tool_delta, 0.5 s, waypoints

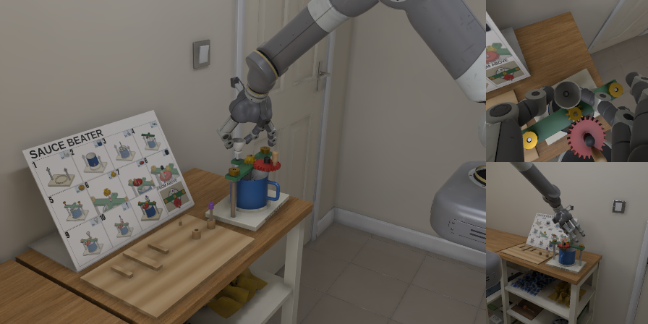R 1 461 1294, -22 86 46, 86 -5 52, 36, tips 0 -31 176, 30 94 176, 0 29 178, -30 95 177. Camera 669, 1 38 93, 100 -3 0

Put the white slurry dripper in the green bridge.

R496498506499500500485t500510497i500500500m500487497r500501500
